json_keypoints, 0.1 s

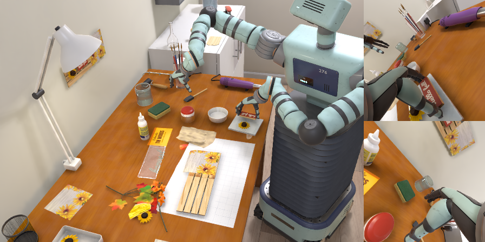R 424 -478 152, -17 -4 -99, 22 -98 0, 81, tips 12 -10 103, 18 89 104, 3 89 105. L 264 -216 37, 0 0 -100, -32 95 0, 73, tips 13 3 105, 18 -82 106, 3 -83 106. Base. Camera 1267 521 959, -51 -61 -61, -72 69 -9
{"right": {"points": [444.0, -474.1, 270.1, 413.2, -429.2, 151.9, 434.9, -527.5, 151.8], "thumb": [12.4, -10.3, 103.3], "index": [17.6, 88.9, 104.3], "middle": [3.2, 89.4, 105.1]}, "left": {"points": [264.2, -215.8, 156.9, 249.6, -171.8, 36.9, 278.9, -260.0, 37.0], "thumb": [12.9, 2.7, 105.4], "index": [17.8, -82.5, 105.7], "middle": [3.5, -83.1, 105.6]}, "base": [0.0, 0.0, 0.000]}

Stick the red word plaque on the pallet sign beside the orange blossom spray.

{"right": {"points": [443.8, -474.0, 270.3, 413.1, -429.2, 152.1, 434.7, -527.4, 151.9], "thumb": [12.4, -10.7, 103.4], "index": [17.5, 88.9, 104.5], "middle": [3.3, 89.6, 105.0]}, "left": {"points": [263.9, -215.3, 164.4, 251.5, -178.3, 44.4, 276.2, -252.3, 44.4], "thumb": [13.0, -3.9, 106.4], "index": [17.7, -77.8, 106.5], "middle": [3.4, -81.0, 105.8]}}
